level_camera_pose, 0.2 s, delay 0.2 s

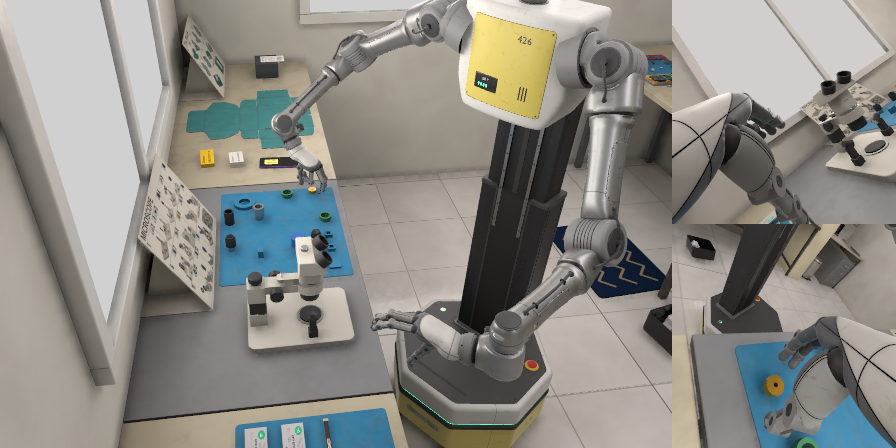R -78 1103 1739, 0 100 0, 79 0 -61, 67, tips 12 10 134, 26 94 136, 7 92 136, -11 43 71. L 139 963 893, -69 67 27, 62 74 -25, 104, tips 9 10 133, 25 -112 135, 6 -113 135, -11 -113 131. Base. Camera 1891, 0 59 81, 100 -1 0
R480776685500600500579500439067t500500500i500500500m500500500r500500500 L535741473431567527562574475104t500500500i500500500m500500500r500500500 B500500500

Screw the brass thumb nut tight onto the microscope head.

R481777685500600500579500439054t501506500i500494500m500492500
